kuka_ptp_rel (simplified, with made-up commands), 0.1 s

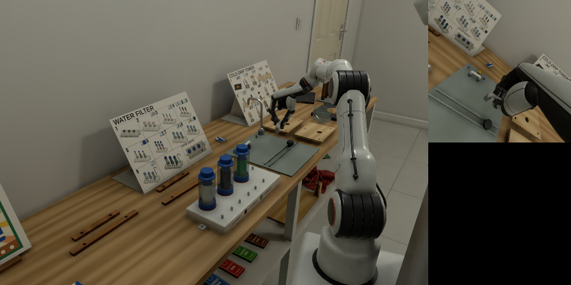R joints 74 39 63 20 74 -98, 396 -647 921, 7 -2 -100, 98 -19 7, 6, tips 21 54 176, 33 82 177, 9 81 178, -14 59 80, -31 59 73. Torso joints 386. Base. Camera 121 780 1517, 35 -83 -44, -92 -39 0

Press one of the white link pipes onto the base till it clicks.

PTP_REL {A1 -0.03, A2 -0.07, A3 -0.75, A4 -0.52, A5 0.75, A6 0.35}
GRIP(0.0)
SET_ring({ring_x -0.8, ring_y 1.4, ring_z -0.6})
